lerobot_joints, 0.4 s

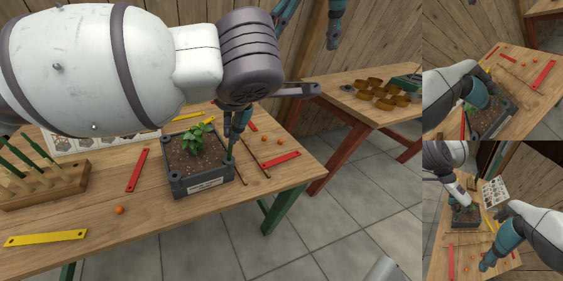R joints 117 93 -46 111 118 -88 -18, 523 -482 394, 0 -1 -100, 71 71 0, 119, tips 21 -14 152, 30 130 154, 6 130 154. L joints 130 4 -82 121 60 -92 83, 498 -270 204, 2 1 -100, -85 52 -1, 2, tips 22 -45 153, 34 -67 154, 9 -69 154. Torso joints 280. Base. Head -32 43. Camera 248 -44 494, 62 -39 -68, -53 -85 0
{"right_j1.pos": 117.1, "right_j2.pos": 92.7, "right_j3.pos": -45.5, "right_j4.pos": 111.4, "right_j5.pos": 117.8, "right_j6.pos": -87.8, "right_j7.pos": -18.5, "right_grip.pos": 100, "right_thumb_x.pos": 21.4, "right_thumb_y.pos": -13.5, "right_thumb_z.pos": 151.9, "right_index_x.pos": 29.9, "right_index_y.pos": 129.6, "right_index_z.pos": 153.6, "right_middle_x.pos": 5.8, "right_middle_y.pos": 130.3, "right_middle_z.pos": 154.5, "left_j1.pos": 129.7, "left_j2.pos": 4.4, "left_j3.pos": -82.1, "left_j4.pos": 121.2, "left_j5.pos": 59.7, "left_j6.pos": -92.3, "left_j7.pos": 83.2, "left_grip.pos": 2, "left_thumb_x.pos": 22.0, "left_thumb_y.pos": -45.0, "left_thumb_z.pos": 152.8, "left_index_x.pos": 33.7, "left_index_y.pos": -66.6, "left_index_z.pos": 154.4, "left_middle_x.pos": 8.8, "left_middle_y.pos": -69.1, "left_middle_z.pos": 154.4, "t1.pos": 280.1, "forward.pos": 0.0, "left.pos": 0.0, "turn_left.pos": 0.0, "pan.pos": -32.3, "tilt.pos": 43.2}

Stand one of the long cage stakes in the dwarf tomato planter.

{"right_j1.pos": 117.1, "right_j2.pos": 92.8, "right_j3.pos": -45.5, "right_j4.pos": 111.4, "right_j5.pos": 117.8, "right_j6.pos": -87.8, "right_j7.pos": -18.5, "right_grip.pos": 100, "right_thumb_x.pos": 21.3, "right_thumb_y.pos": -13.4, "right_thumb_z.pos": 152.0, "right_index_x.pos": 30.0, "right_index_y.pos": 129.5, "right_index_z.pos": 153.6, "right_middle_x.pos": 5.7, "right_middle_y.pos": 130.2, "right_middle_z.pos": 154.5, "left_j1.pos": 128.9, "left_j2.pos": 4.5, "left_j3.pos": -83.0, "left_j4.pos": 121.6, "left_j5.pos": 58.6, "left_j6.pos": -92.1, "left_j7.pos": 83.5, "left_grip.pos": 6, "left_thumb_x.pos": 22.0, "left_thumb_y.pos": -42.6, "left_thumb_z.pos": 153.1, "left_index_x.pos": 33.9, "left_index_y.pos": -68.7, "left_index_z.pos": 154.6, "left_middle_x.pos": 8.8, "left_middle_y.pos": -71.3, "left_middle_z.pos": 154.7, "t1.pos": 280.2, "forward.pos": 0.0, "left.pos": 0.0, "turn_left.pos": 0.0, "pan.pos": -32.1, "tilt.pos": 43.1}
